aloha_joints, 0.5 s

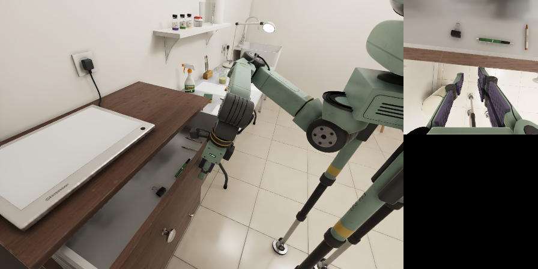R joints 28 107 -79 131 -85 91 98, 557 225 126, 27 0 -96, 10 -99 3, 30. Torso joints 605. Camera 407 608 566, 32 -74 -59, -90 -43 4
[0.497, 1.872, -1.373, 2.281, -1.481, 1.585, 1.710, 0.25, 0.605]

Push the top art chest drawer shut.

[0.510, 1.882, -1.469, 2.133, -1.695, 1.522, 1.552, 0.25, 0.606]
